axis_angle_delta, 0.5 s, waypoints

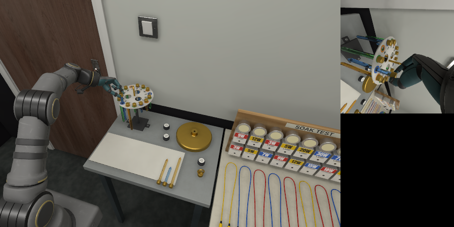R 610 25 254, -10 -74 -66, 99 -13 0, 3, tips 14 27 104, 13 52 105, 5 34 54. Base. Camera -36 -402 847, 69 21 -69, 30 -95 1

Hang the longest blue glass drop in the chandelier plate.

position: 0.0 -0.1 -4.4; rotation: 0.91 0.09 0.41 0.1; gripper: 0.0; thumb: 0.1 1.1 -0.4; index: 0.2 -1.2 -0.4; middle: 0.0 0.0 0.0
base: 0.0 0.0 0.0
